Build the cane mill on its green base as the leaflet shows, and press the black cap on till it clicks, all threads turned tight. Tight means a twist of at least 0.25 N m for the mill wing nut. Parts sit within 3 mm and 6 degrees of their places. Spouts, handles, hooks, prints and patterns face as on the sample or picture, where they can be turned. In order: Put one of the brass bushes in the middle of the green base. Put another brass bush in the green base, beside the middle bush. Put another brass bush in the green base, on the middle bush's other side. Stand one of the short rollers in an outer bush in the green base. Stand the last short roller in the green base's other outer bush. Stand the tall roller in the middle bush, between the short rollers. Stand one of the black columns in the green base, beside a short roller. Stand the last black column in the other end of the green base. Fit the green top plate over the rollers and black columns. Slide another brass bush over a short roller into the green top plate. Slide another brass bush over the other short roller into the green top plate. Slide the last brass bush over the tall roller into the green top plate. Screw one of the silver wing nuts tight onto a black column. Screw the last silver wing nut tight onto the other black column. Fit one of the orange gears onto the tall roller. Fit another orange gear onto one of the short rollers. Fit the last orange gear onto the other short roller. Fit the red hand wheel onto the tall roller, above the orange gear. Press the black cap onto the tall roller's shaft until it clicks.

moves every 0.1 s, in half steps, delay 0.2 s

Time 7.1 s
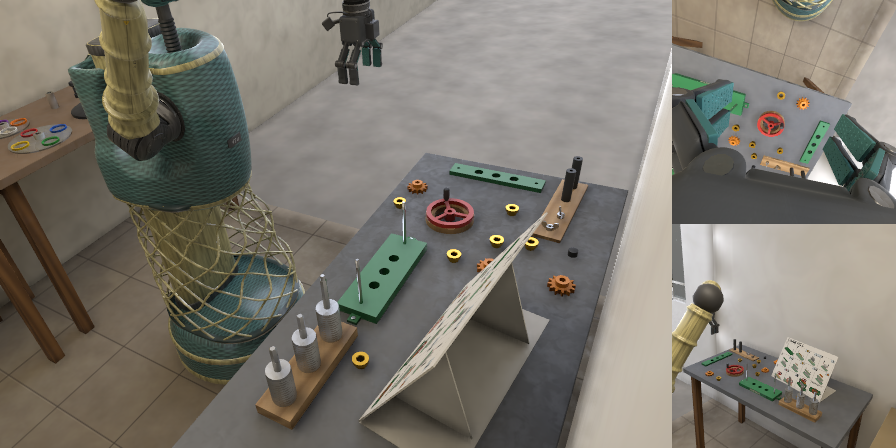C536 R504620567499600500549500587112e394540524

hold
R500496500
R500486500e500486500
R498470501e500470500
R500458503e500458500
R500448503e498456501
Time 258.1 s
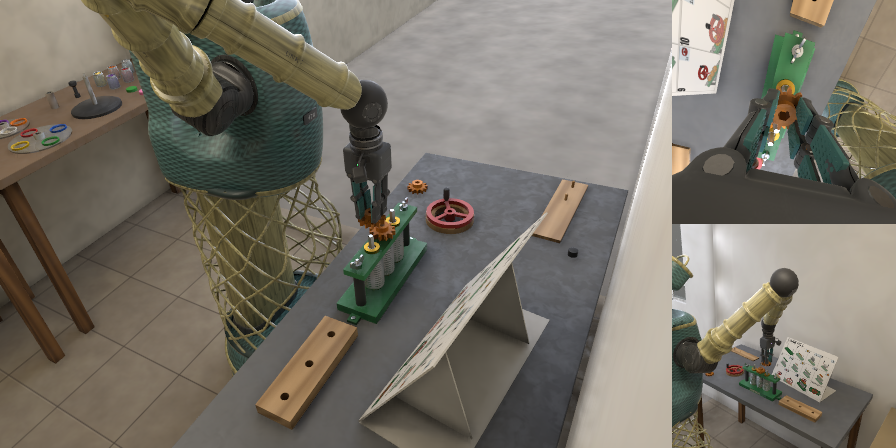C536 R502660477499600501414499551023e416524451

R498500501
hold
hold
R501504502
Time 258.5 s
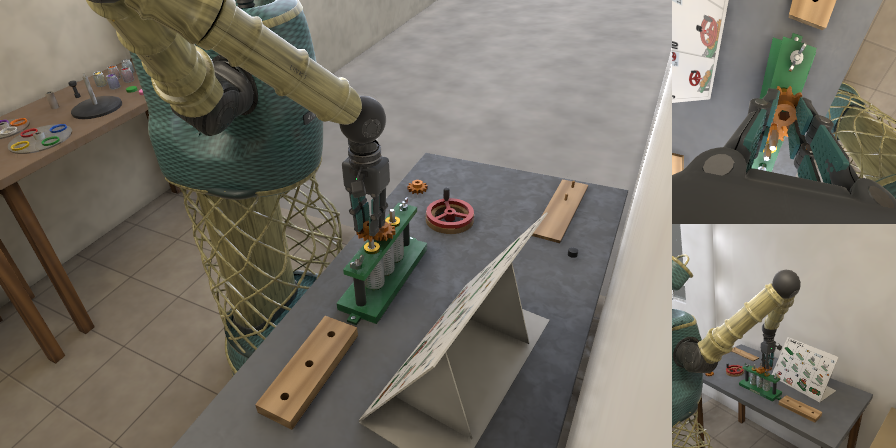C536 R501664476499600501414499551023e417525450

R501508502
R501512502
R501512502
R500506500
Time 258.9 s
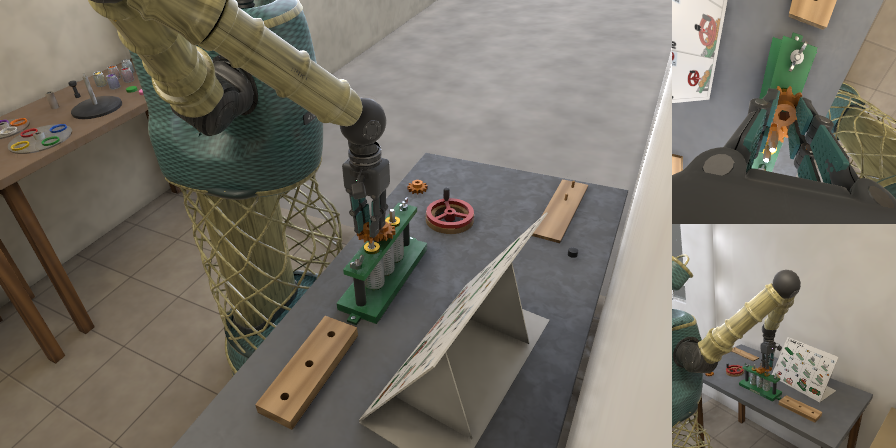C536 R501665476499600501414499551023e419525450

hold
hold
R500510500
R500520500
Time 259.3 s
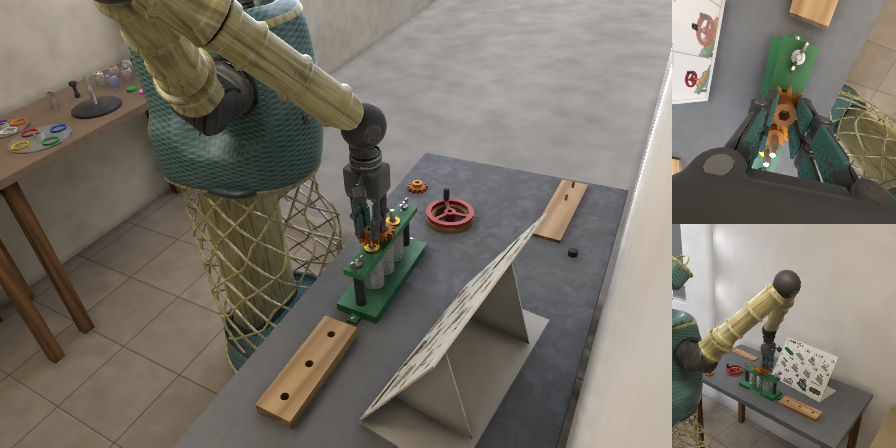C536 R501667476499600501414499551023e419525450

R500524500
R498520501
R498516501
R500512500e507506496
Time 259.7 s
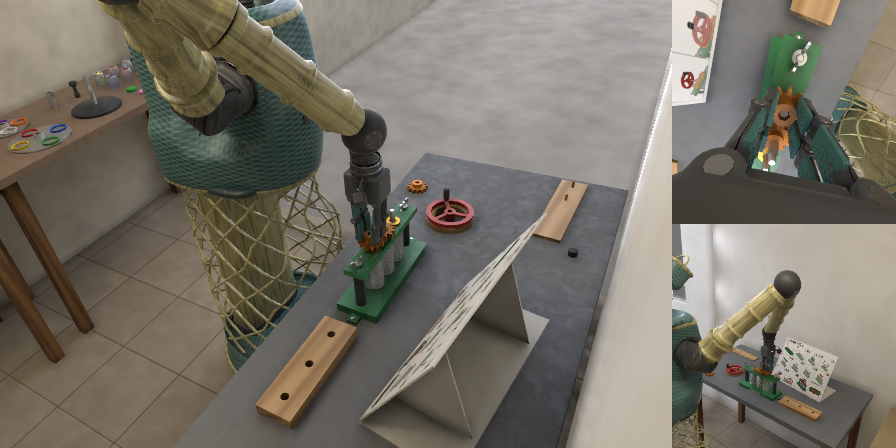C536 R501671476499600501414499551023e423526449

Re502506496
hold
R501504502500500500500
hold
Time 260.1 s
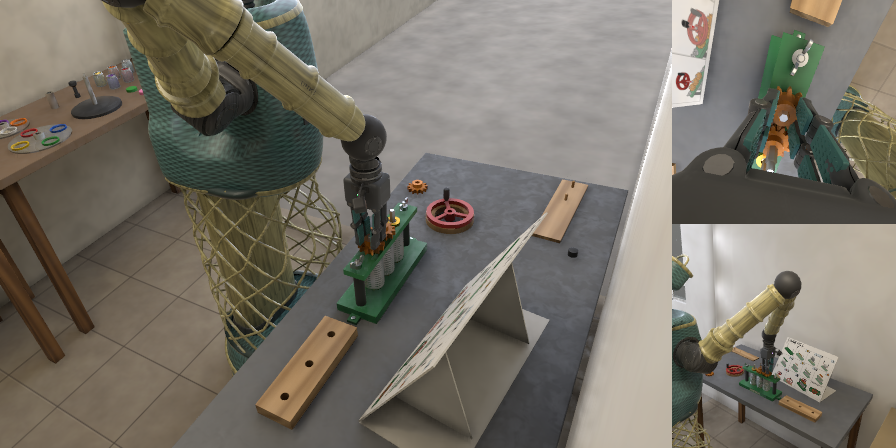C536 R501673476499600501414499551023e424527449

hold
R500502500
R500500500500500500513
hold
hold
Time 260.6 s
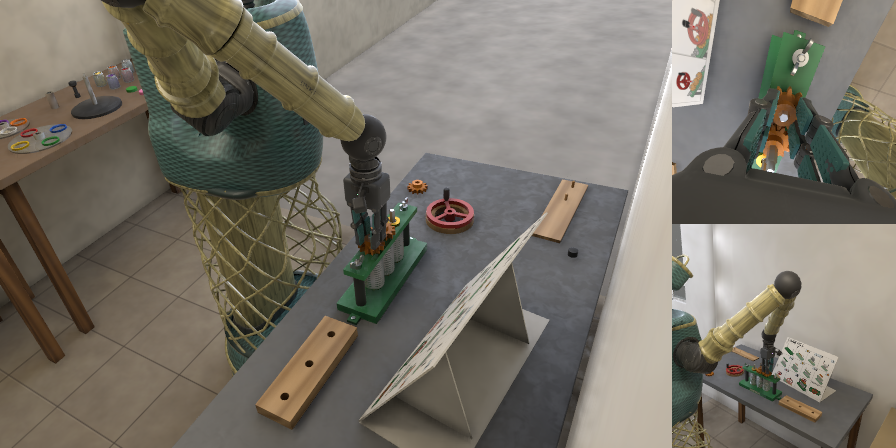C536 R501673476500600501414499551023e424527449

hold
hold
hold
Re493512488
Re479530468
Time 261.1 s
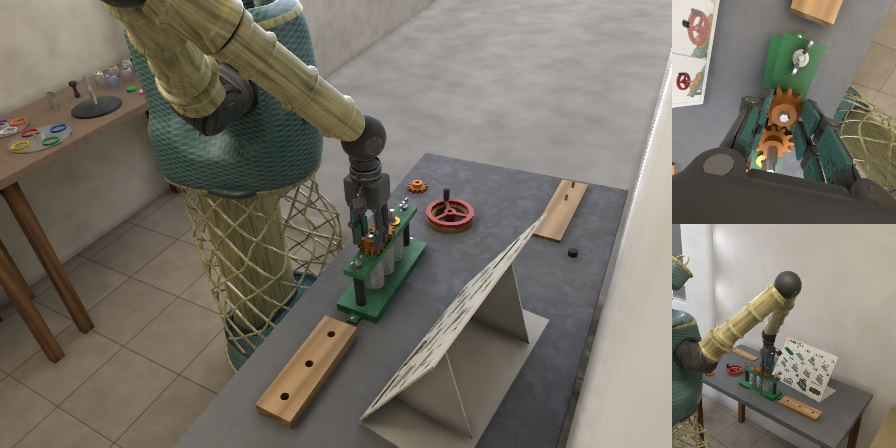C536 R501673476500600501414499551037e424527449

Re470546457
Re468552454
Re468556454
R500500503e470556457
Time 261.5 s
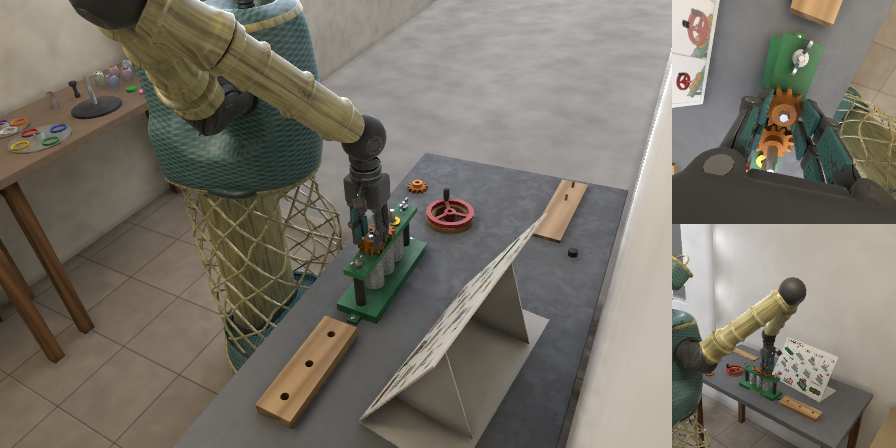C536 R501673476500600501414499551037e418535441

Re471558459
Re473560460
Re475560463
Re482544476
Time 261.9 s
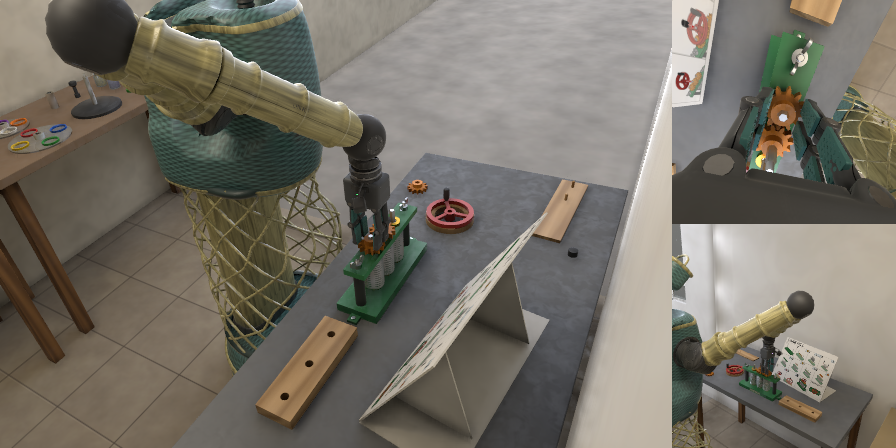C536 R501673476500600501414499551037e412547432

hold
hold
R501494502
R501476502
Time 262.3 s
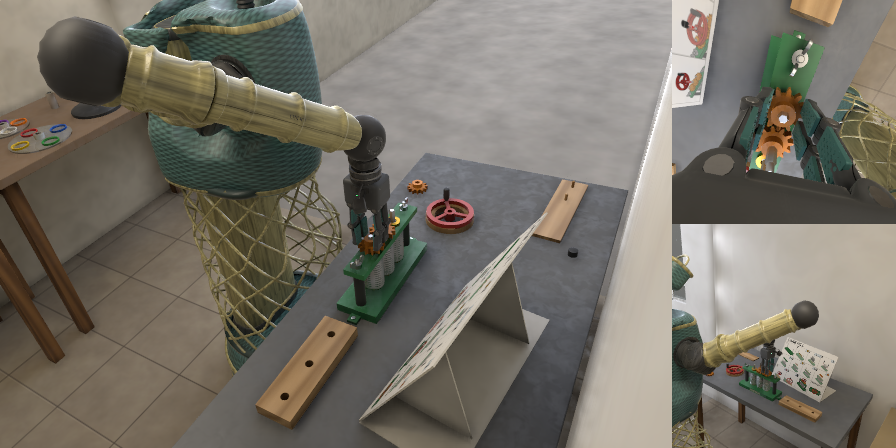C536 R501673476500600501414499551037e410553429

R501452504e478488508
R505430519e480478514
R513420538500500500513e496462524
R524434563500502500500e531450531
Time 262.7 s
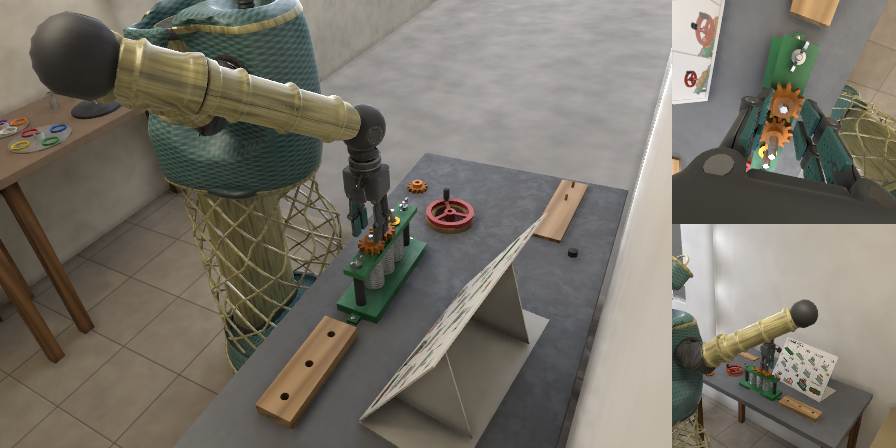C536 R502663477500600501414500551037e406550430

R531456585e563446536
R536480597501504502500e587446540
R538498600e601452544
R537510602500504500500e608460546
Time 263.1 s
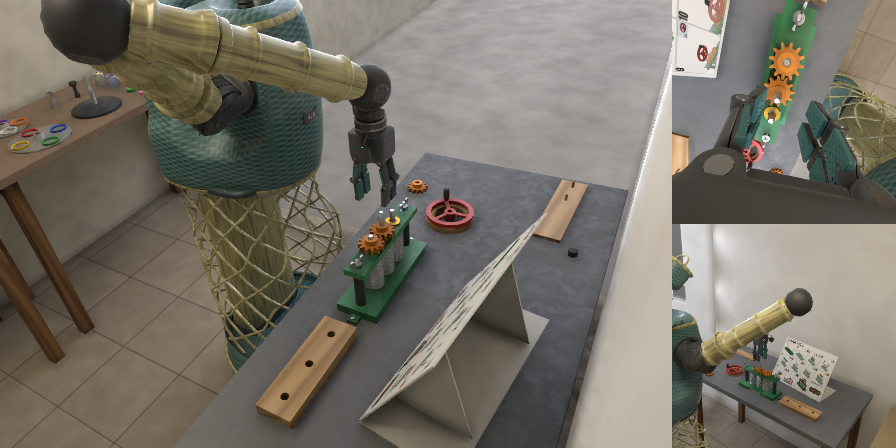C536 R508653494500600500415500553050e417538438

R536516600
R536524600502502499500
R536528600502502499500e614478557
R534532599502504499500
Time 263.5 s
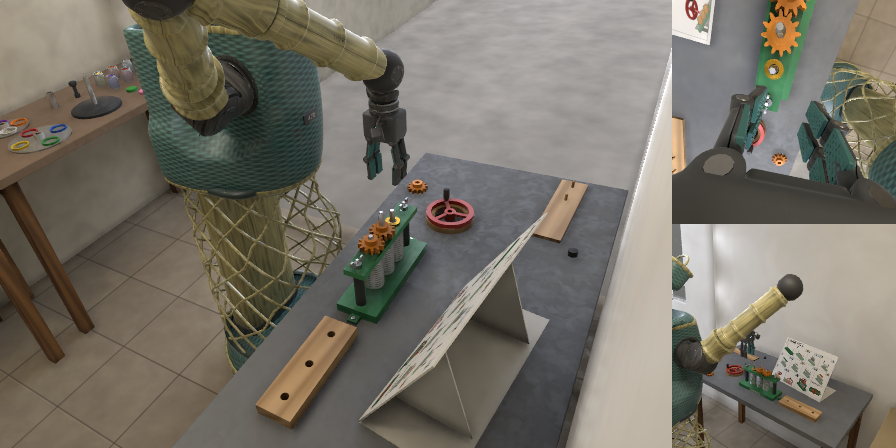C536 R516657517500600499416500555050e441529450

R536536597
R535538596503502500500e610496570
R535540596503504500500e607504570
R535544593502504499500e603508575
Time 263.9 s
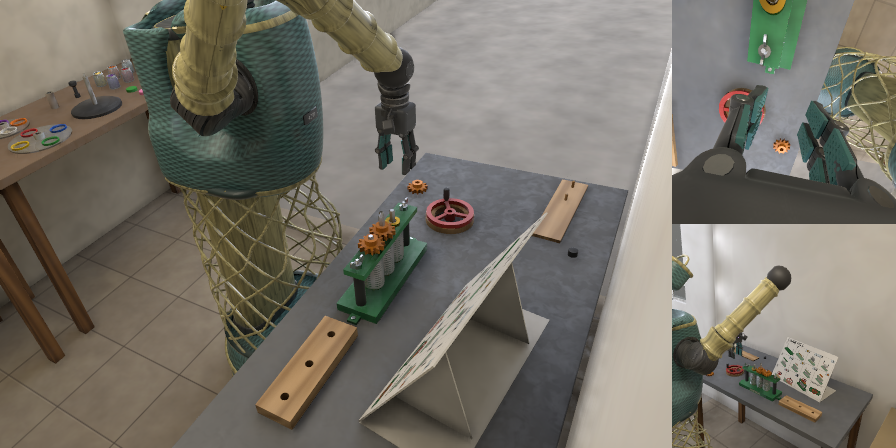C536 R522663535499600499418500557050e466526466

R534548591e601512582
R534548591502502499500e595516585
R534550591502504499500e590520587
R532554590e586526589
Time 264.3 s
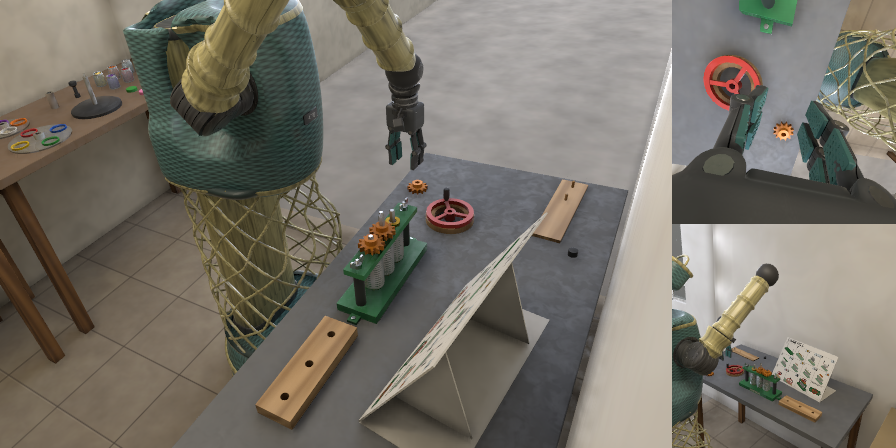C536 R530672555499600499419500558050e488528483

R530558587502502499500e582530590
R530562581502502499500e577534587
R527564574502502499500e569538583
R520558553e553536565
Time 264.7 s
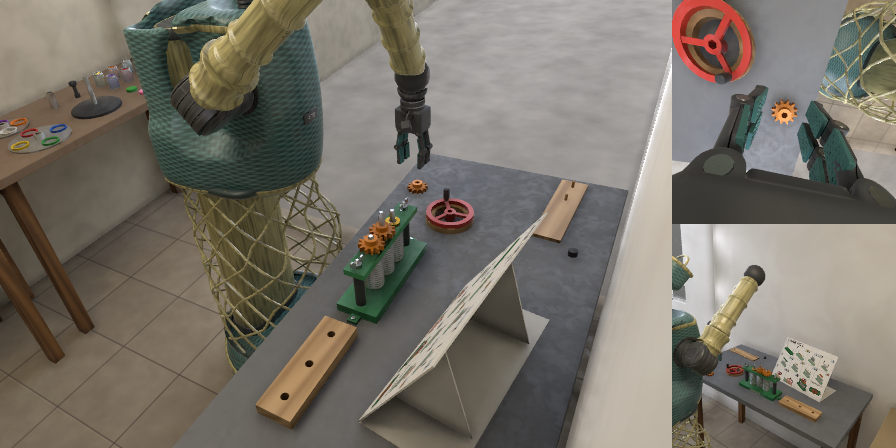C536 R536684573499600499420500560050e505534503

R511548532e538528546
R504528515e520514525
R501510504502502499500e506504508
hold
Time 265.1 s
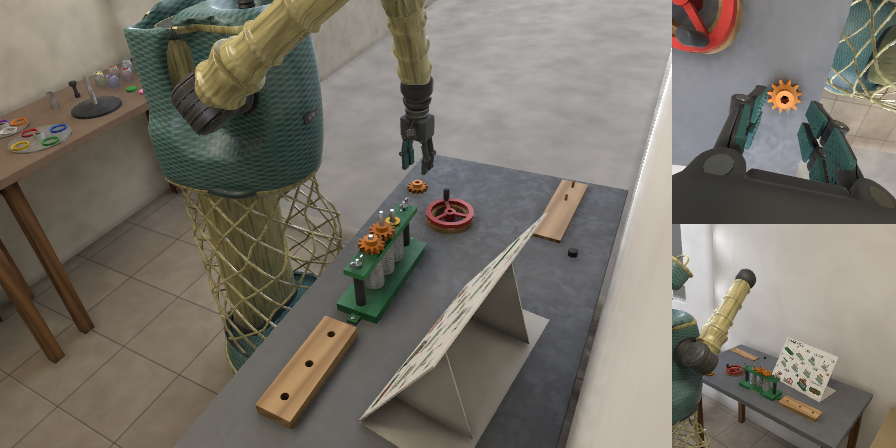C536 R539694581499600500420500561050e514540514

hold
hold
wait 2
R502502499
hold
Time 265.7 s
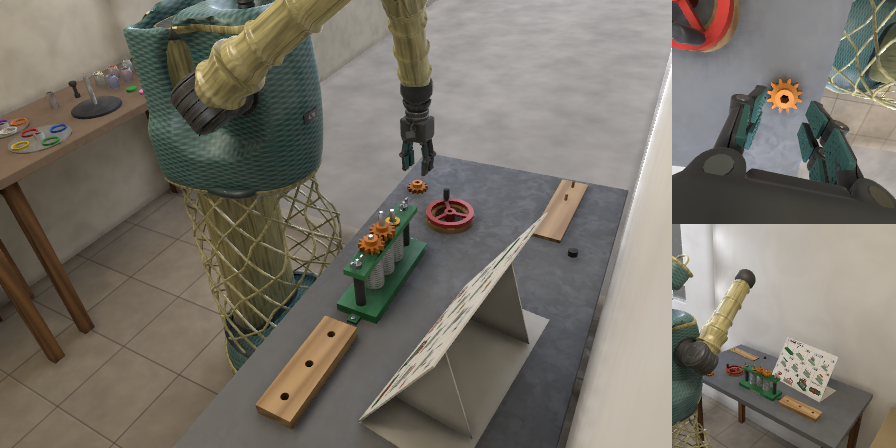C536 R539694581500600500421500561050e514540514

hold
hold
R498516501
R497534500500498500500
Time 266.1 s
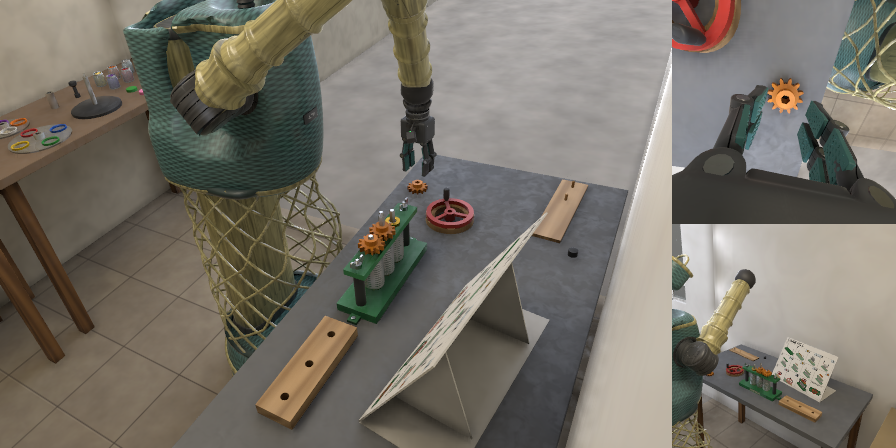C536 R539695581500600500421500561050e514540513

R497546500e521524522
R497546497e522526521
R499538498e520526509
R499526498e516524497
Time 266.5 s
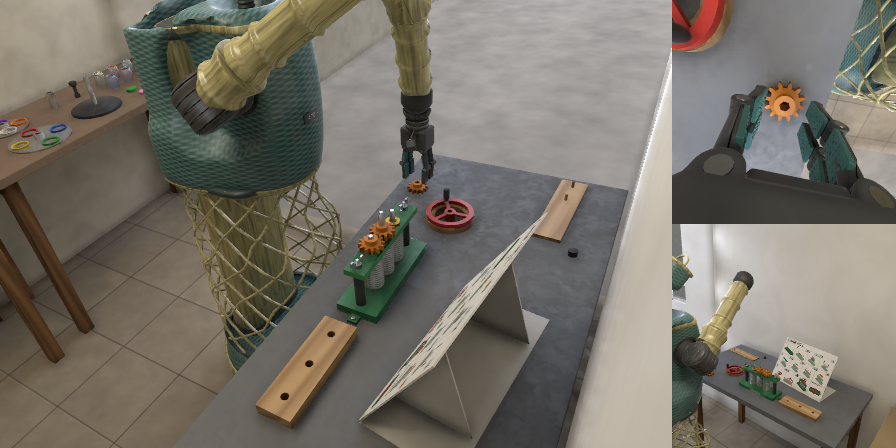C536 R539703581499600500420499560050e518545518

R498514501e509516495
R498504501e503506497
R500500500e501500502
R500500500499498498460e500498503
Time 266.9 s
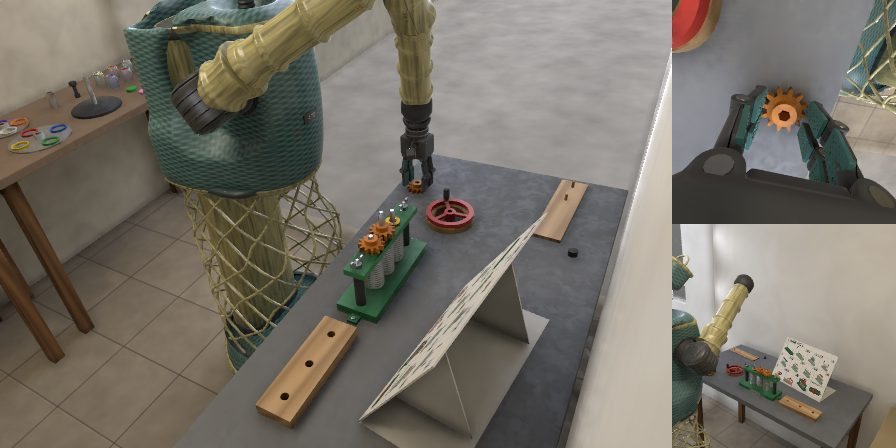C536 R539707581500600500420500561050e521549517

R500500500500498500460e498500501
R500500500500500500460e499500498
R500498500500500500466
hold
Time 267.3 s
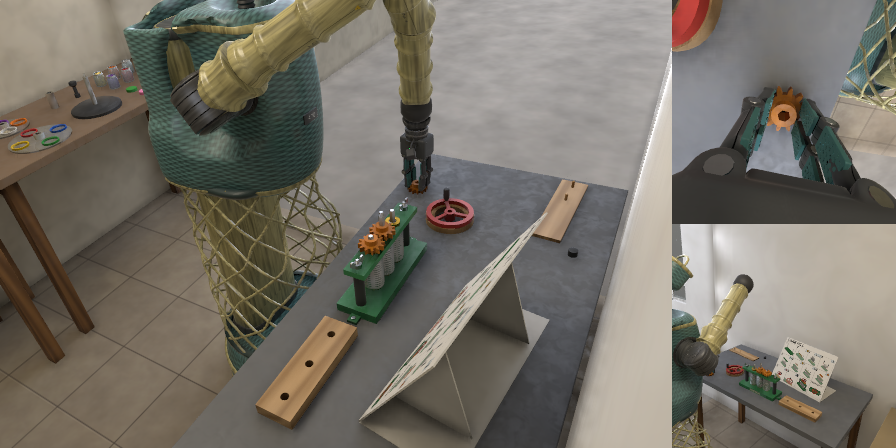C536 R539707581500600500420500560024e520549517

hold
hold
hold
R499474496
R497446490
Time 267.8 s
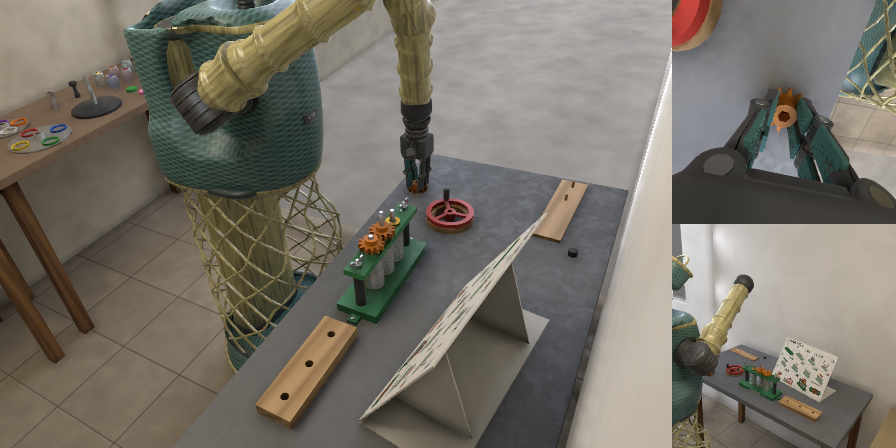C536 R539707581500600500420500560023e521549517

R490422472e452452441
R485412453e437450417
R481412436500498500500e425452406
R477420425500496500500
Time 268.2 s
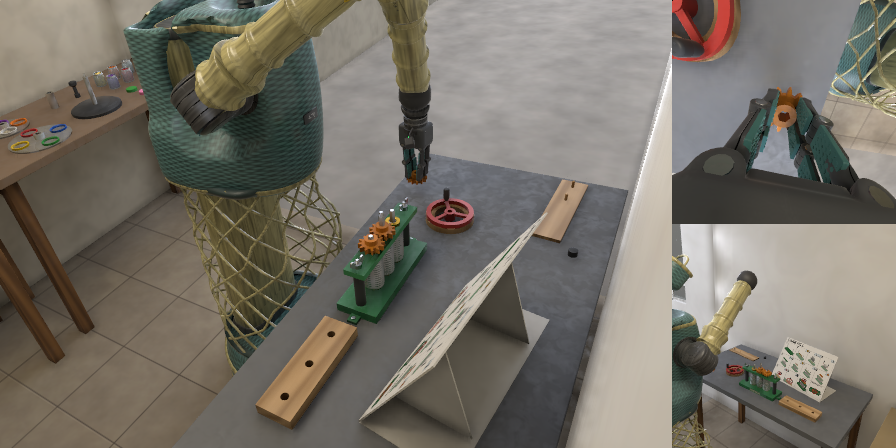C536 R537692575500600500420500560023e511539506

R477428418501496502500
R474434412500496503500e412474399
R473440408e407480403
R472446404498496501500e403486407
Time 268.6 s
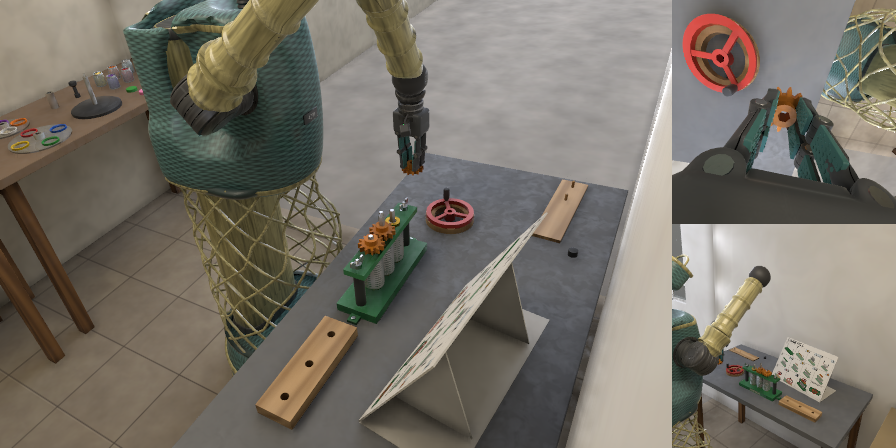C536 R531674555500600501418500557023e492531485

R471450402e397492409
R471454402500496500500e394498411
R470458400498496501500e390504417
R470462398498496501500
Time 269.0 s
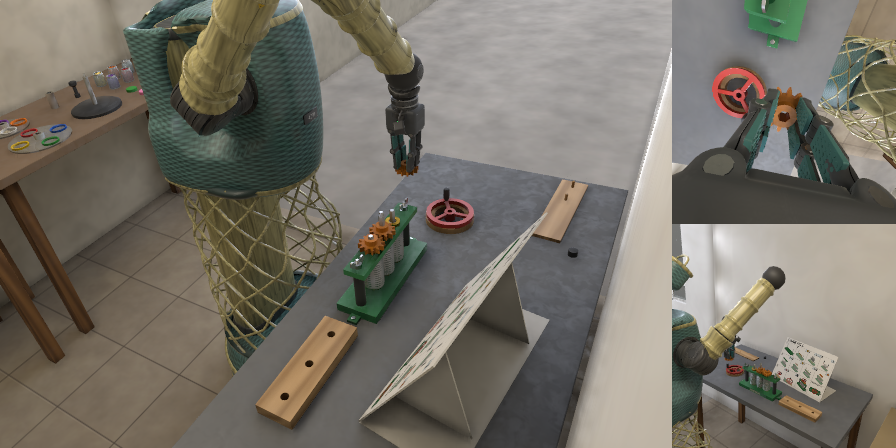C536 R526665537500600501417500555023e470529464

R470470395498496501500
R469478393498496501500e392522431
R469492393498496501500e400532435
R471506399498496501500e413536445
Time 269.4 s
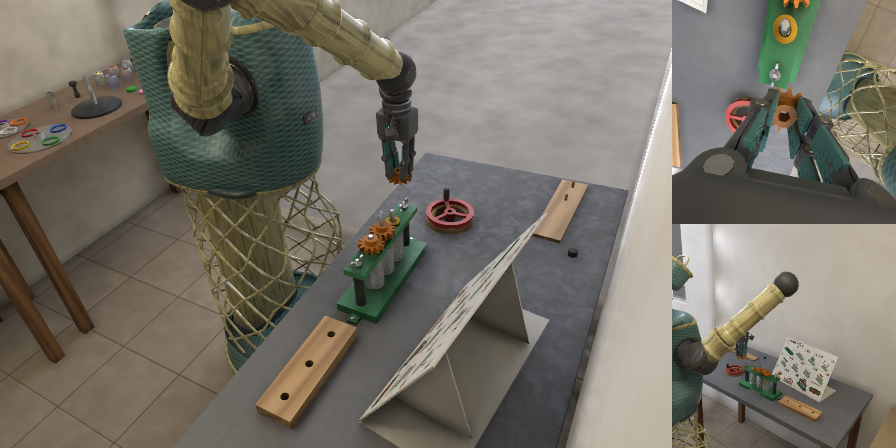C536 R519659515500600501415500552023e445533448

R479524427498496501500
R489536458
R496526483
R499510496
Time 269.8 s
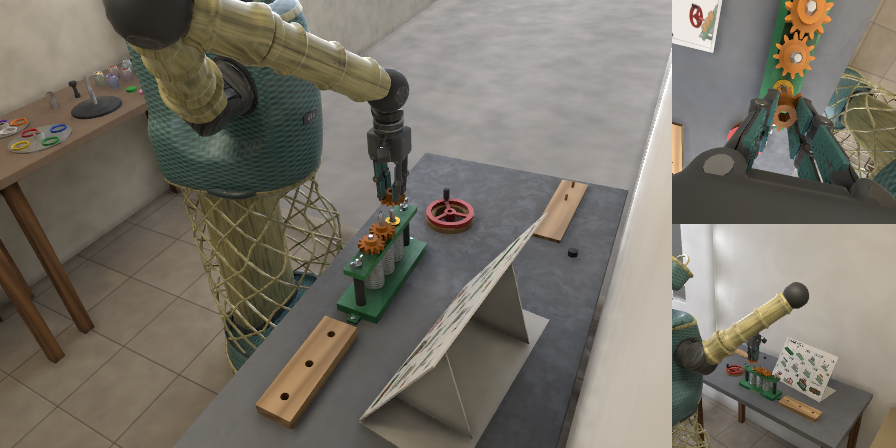C536 R515663499500600502414499550023e433540439

hold
hold
R502504499500504500500
R503508497500506500500
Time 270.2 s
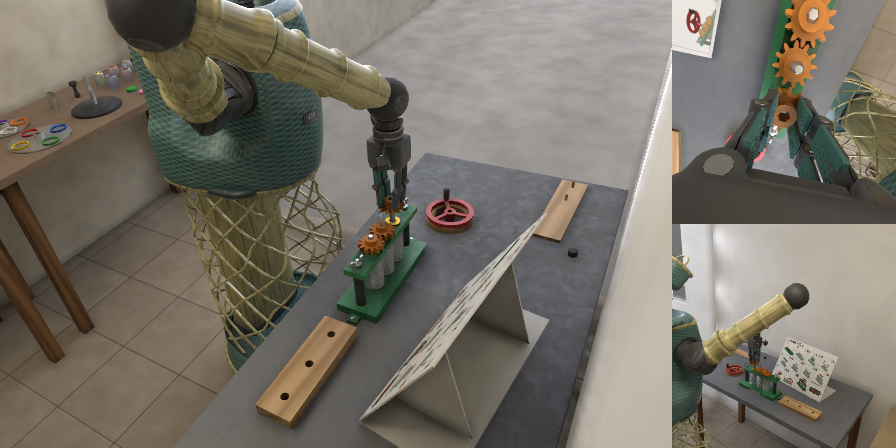C536 R514664498500600501414499550023e433540439

R502510499
R500510500500502500500
R498506501
hold
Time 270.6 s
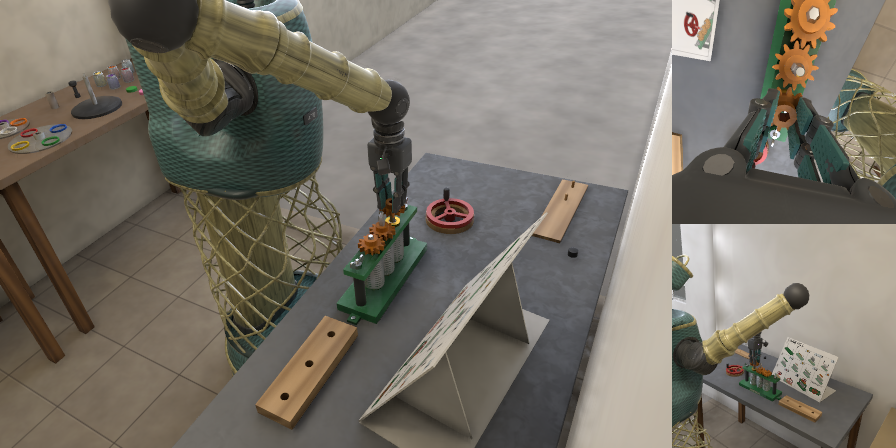C536 R515667498500600501415499553023e435540439

hold
hold
R501510502
R501520502
R501524502e517512496
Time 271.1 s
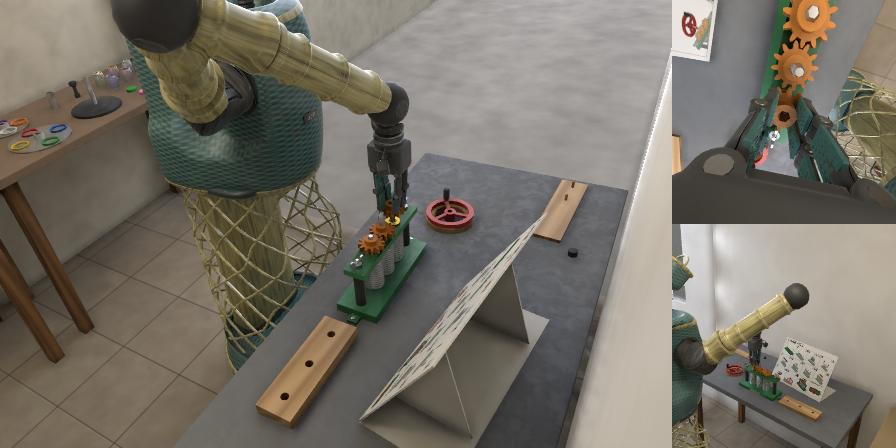C536 R514667498500600501415499553023e436540439

R501520502e515512496
R500516500e512508498
R500512500e508504501
R500506503e506502501
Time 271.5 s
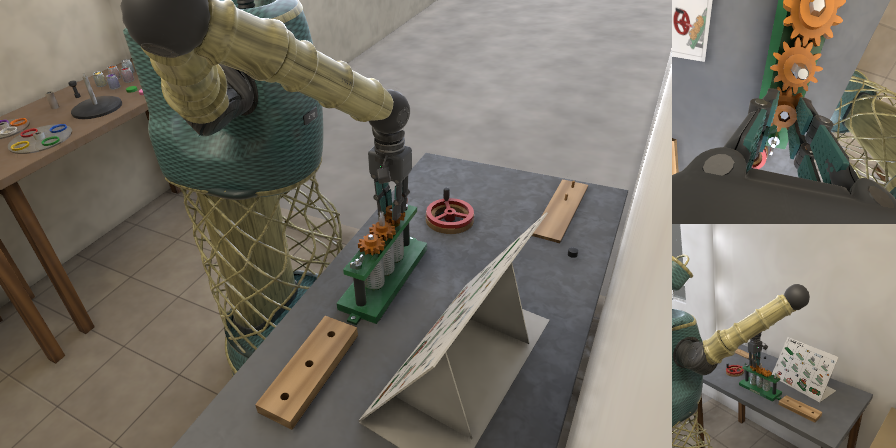C536 R515672498499600501415499553023e439542439

Re503502500
R500500500
hold
R500500500500500500513
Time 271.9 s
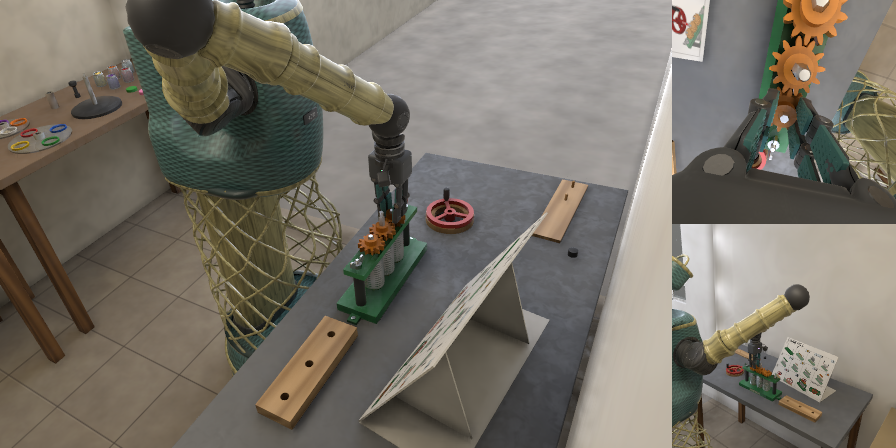C536 R515673498500600501415499553023e440543439

hold
hold
hold
hold
